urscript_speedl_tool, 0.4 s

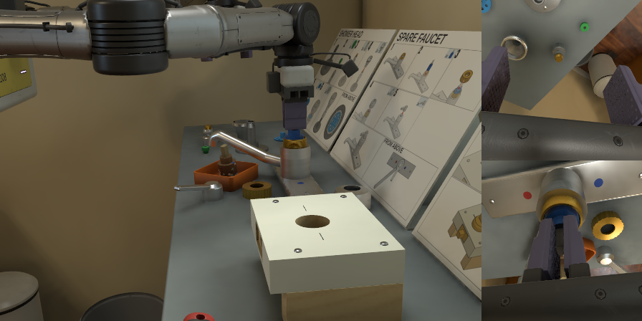R 91 179 909, 0 100 0, 9 0 -100, 8. L -35 67 1165, 4 100 -6, -85 0 -53, 94. Camera 294, -1 26 96, 100 4 0

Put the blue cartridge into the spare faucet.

speedl(in_tool([0.000, 0.000, 0.001, 0.00, 0.00, 0.00]), a=5) # right
rq_move(168) # right
speedl(in_tool([0.000, 0.000, 0.000, 0.00, 0.00, 0.00]), a=5) # left
rq_move(0) # left
